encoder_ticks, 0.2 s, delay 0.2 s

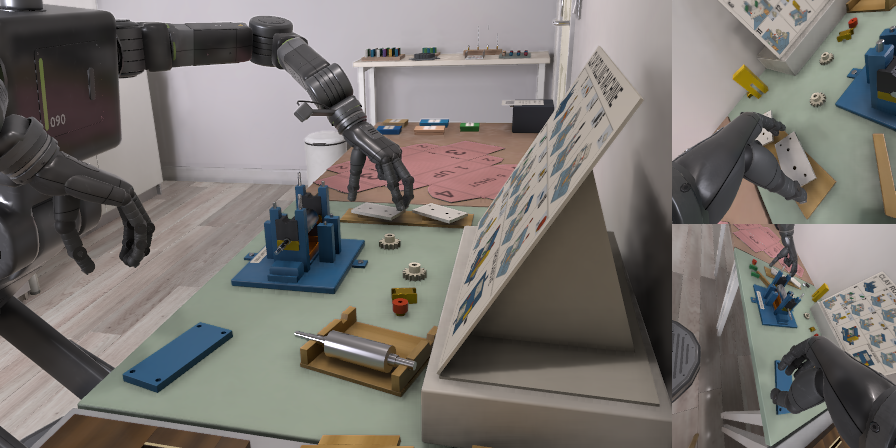R joints 73 97 -68 133 101 -51 -17, 343 -296 122, 0 0 -100, 64 77 0, 30, tips 15 25 125, 21 69 126, 4 69 125, -13 70 121, -28 72 110. L joints 95 52 -102 104 59 -47 45, 556 197 43, 2 0 -100, -94 35 -2, 95, tips 15 8 124, 24 -102 126, 7 -101 125, -10 -40 66, -22 -39 59. Torso joints 205. Base. Camera 805 -881 402, -27 90 -34, 96 27 -5
2884,3148,1276,3560,3201,1468,1850,30,15,25,125,21,69,126,4,69,125,-13,70,121,-28,72,110,3134,2641,886,3228,2717,1519,2558,95,15,8,124,24,-102,126,7,-101,125,-10,-40,66,-22,-39,59,205,0,0,2048

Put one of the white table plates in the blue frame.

2884,3149,1276,3560,3201,1469,1850,29,15,25,125,21,69,126,4,69,125,-13,70,122,-28,72,110,3102,2634,884,3216,2682,1538,2575,95,15,8,125,24,-101,126,7,-101,125,-10,-40,66,-21,-39,58,205,0,0,2048
